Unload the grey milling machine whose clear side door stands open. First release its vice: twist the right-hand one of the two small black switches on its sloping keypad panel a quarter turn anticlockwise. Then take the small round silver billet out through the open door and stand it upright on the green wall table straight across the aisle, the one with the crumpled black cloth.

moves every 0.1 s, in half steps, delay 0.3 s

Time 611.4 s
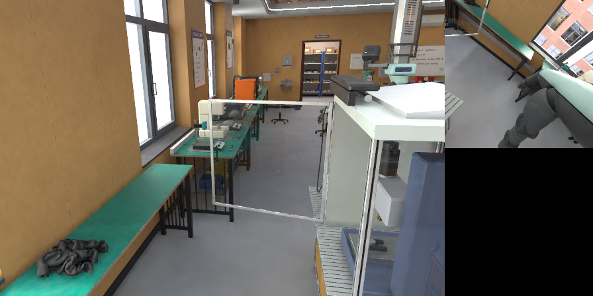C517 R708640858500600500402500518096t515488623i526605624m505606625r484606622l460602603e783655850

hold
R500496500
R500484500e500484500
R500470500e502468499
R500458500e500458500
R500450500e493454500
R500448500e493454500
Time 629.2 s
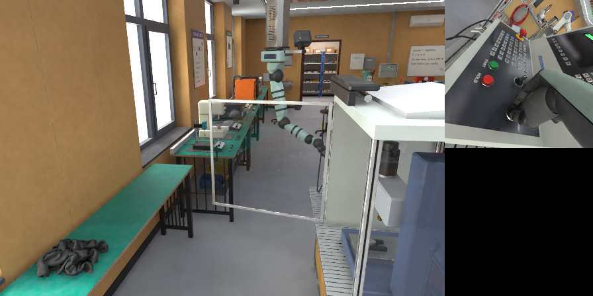C517 R697714770495596473592494461007t515535624i521556625m505559626r489540559l473538554e619637848

R496500498505418522500
R496500498505430520500
R498500498505446518500
R498500498503458512500
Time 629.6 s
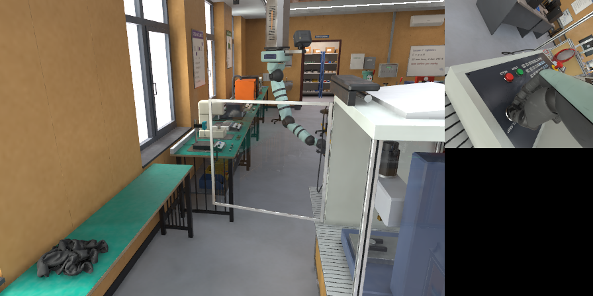C517 R697714771495596473596512525007t515535624i521556625m505559625r488542557l472539552e624631831

R498500498502476506500
hold
hold
R498500498500500502500r500501499l500501499
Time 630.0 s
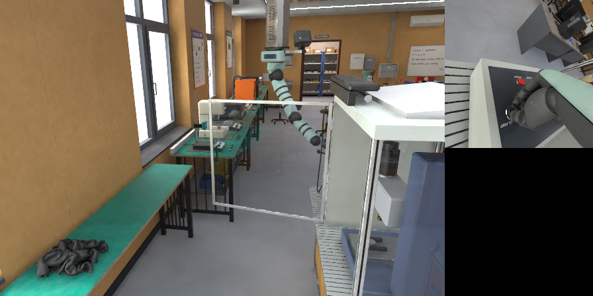C517 R697714771496596473578520559007t516535624i521556626m505559626r488542556l472540551e632620815

Rt500512496i500494498m500494497r500500501l500500501
Rt499503498i500502499m500500498r500499505l500499504
Rt499495500i501507500m500505500r500499507l500499506
Rt499493500i501508500m500505500r500500507l500500506
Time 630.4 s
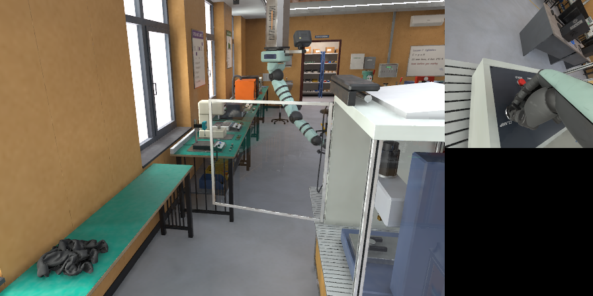C517 R697714770495596473577521560007t516535624i521556626m505559626r488543556l472540551e634619813

Rt499492501i501508500m500505500r500499505l500499504
Rt500497500i500503500m500502500r500498504l500499503
hold
Rt500501500l500499501
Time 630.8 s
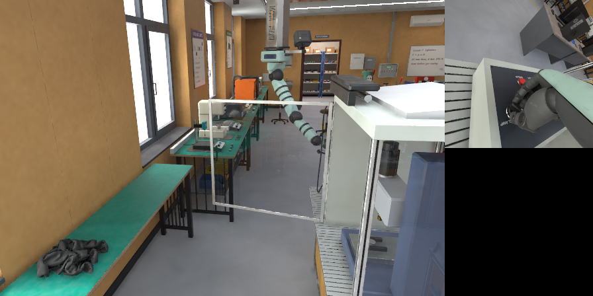C517 R696714770495596473577521560018t515531624i522563625m505564625r488542563l473539557e634619813

R502492502
R502480506
R501470510
R501464510
R503466516494500492500
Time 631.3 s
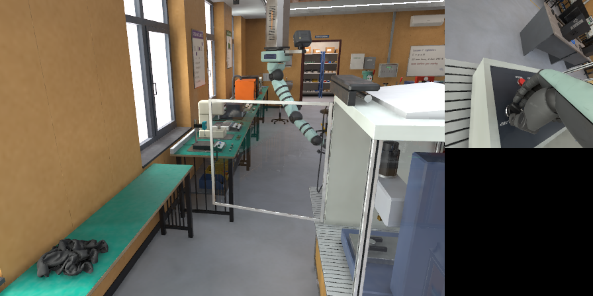C517 R697713770495596473577521560021t515529624i522565625m505565625r489540566l473537560e633619813

R503470524487498483500
R496466538483498481500
R492454538481500479500
R480444539479502477500
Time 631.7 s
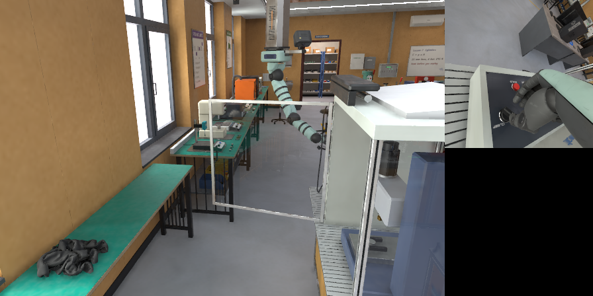C517 R698705772497596471578520560020t515529624i522565625m505565625r489540566l473537560e630624819

R466434536479504479500
R456426531479508479500
R447422519481514481500
R435422508483520483500
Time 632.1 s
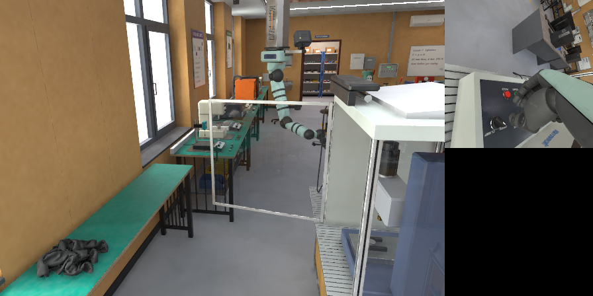C517 R696695780512590458580516557020t515529624i522565625m505565625r489540566l473537560e618634836

R430424492483526485500
R427428482485528487500
R425430473487530489500
R426434467487532491500
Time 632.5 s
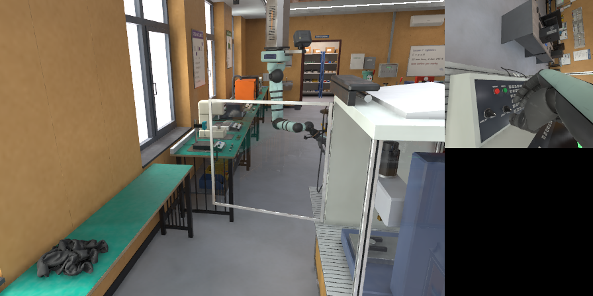C517 R684678784519581444588512547020t515529624i522565625m505565625r489540566l473537560e607639854

R426436466489532491500
R424436463489534491500
R426436462487534491500
R428436462489534491500
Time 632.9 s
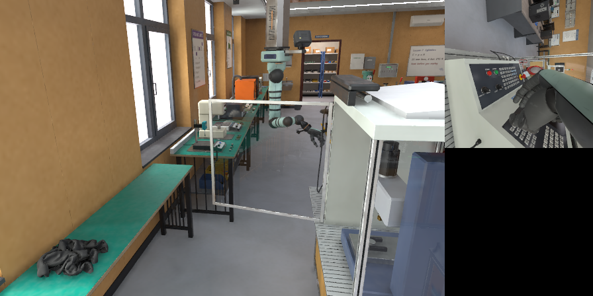C517 R668663779512573432597508525020t515529624i522565625m505565625r489540566l473537560e602639865

R428434458489532491500
R428434458487532491500
R432434458487530491500
R437430456487528491500
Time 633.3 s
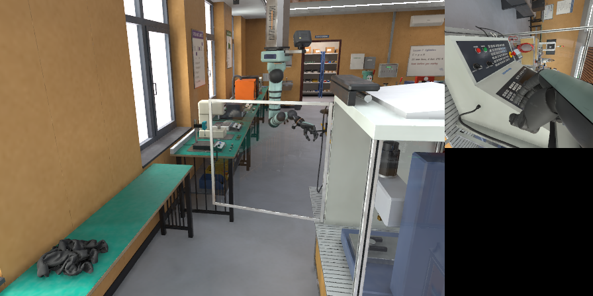C517 R651648770499566425600501500020t515529624i522565625m505565625r489540566l473537560e602639870

R439426454485528491500
R443424454485526491500
R451420453483524489500
R455418451483522489500
